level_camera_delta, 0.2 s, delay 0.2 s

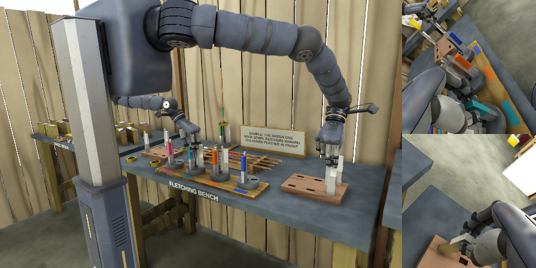R 420 321 791, 0 100 0, -63 0 -77, 6, tips 15 36 124, 24 57 125, 6 56 125, -10 42 56, -22 42 51. L -67 330 1071, 4 100 -2, -80 5 60, 10, tips 15 -32 124, 24 -57 126, 6 -58 125, -10 -42 56, -22 -42 51. Base. Camera 1221, -2 24 97, 100 6 0

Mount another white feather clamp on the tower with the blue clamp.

R458464516510487499494t503524489i498489495m500488494r499500499l501499501 L500457500500497500513t500505500i500491500m500493500r500501505l501502504
